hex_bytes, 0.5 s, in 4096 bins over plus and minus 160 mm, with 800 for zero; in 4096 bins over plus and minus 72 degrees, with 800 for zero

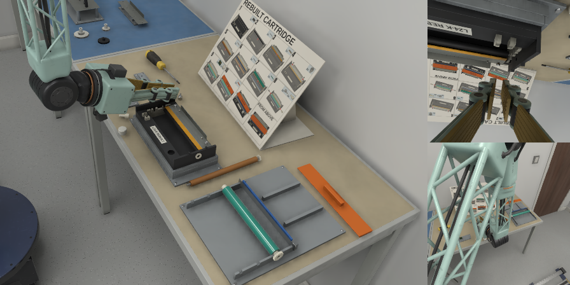R -67 710 1010, 72 38 58, -62 -1 78, 13. Base. Camera 818, 6 66 75, 100 -8 0

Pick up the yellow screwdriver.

73BB319574D88A7769B47800800800
